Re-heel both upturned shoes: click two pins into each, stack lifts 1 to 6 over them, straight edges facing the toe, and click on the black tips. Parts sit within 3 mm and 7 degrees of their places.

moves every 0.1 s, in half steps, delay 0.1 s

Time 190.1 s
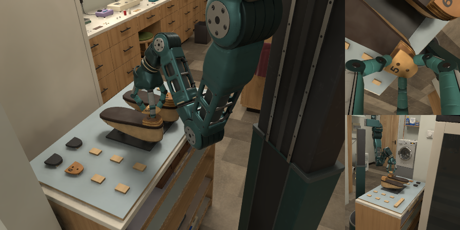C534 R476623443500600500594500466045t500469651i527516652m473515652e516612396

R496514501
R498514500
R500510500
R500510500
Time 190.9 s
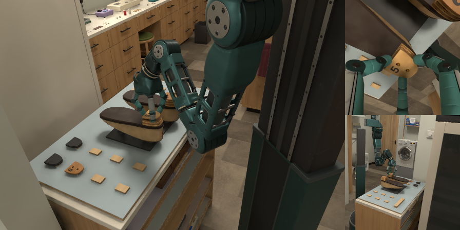C534 R475629443500600500594500466045t500470651i527516652m473515652e517614393

hold
hold
Rt500508498i488493496m512494496
R498502500t500503499i496498499m504498499
Rt500499500i501500500m499500500
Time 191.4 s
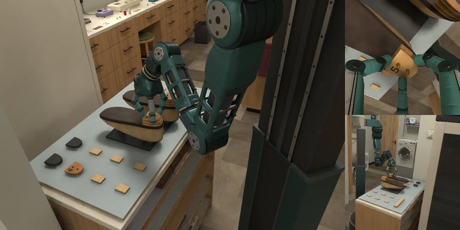C534 R475630443500600500594500466045t500470651i527516652m473515652e518614392

R500502500t500499500
Rt500498500i501501500m499501500
R500500500t500498500i502501500m498501500
R500498500t500494500i505503500m495503500
R500492500t500493500i507504500m492504500
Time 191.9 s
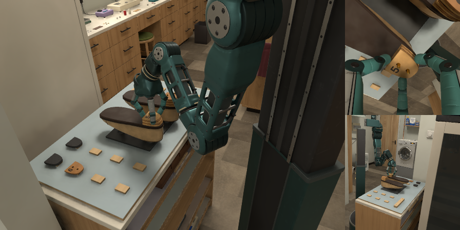C534 R475630443500600500594500466051t500467652i530517652m470517652e518614392

R494476497t500494500m494503500
R485464492500498500500i503502500
R457468477500496500500
R427482463498494500500t500499501
